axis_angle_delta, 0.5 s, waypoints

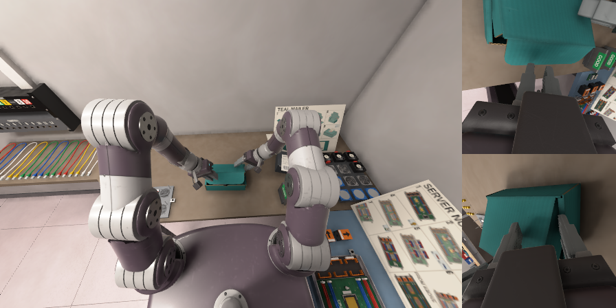R 472 -101 948, 10 60 -79, -7 -79 -61, 59. L 375 44 1024, 7 -47 -88, -5 -88 47, 16. Base. Head -5 52. Camera 15 -6 1650, 61 -5 -79, -9 -100 0

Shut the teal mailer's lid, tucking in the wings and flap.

right position: 0.0 0.0 -0.4; rotation: 0.76 -0.54 0.35 0.3; gripper: 6.0
left position: -2.6 -5.5 -3.8; rotation: 0.98 0.07 -0.19 6.4; gripper: 0.0
base: 0.0 0.0 0.0
